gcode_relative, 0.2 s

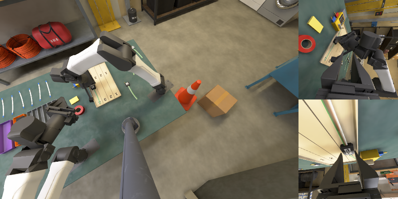R 396 35 24, 56 -14 -82, 21 98 -2, 36. L 287 169 169, 68 -62 -39, 10 -44 89, 27. Camera -118 -37 619, 27 -24 -93, -66 -75 0

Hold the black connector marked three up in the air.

T1 G91 G1 X-0.7 Y-1.0 Z15.0 A-0.4 B0.3 C0.0 S35.8
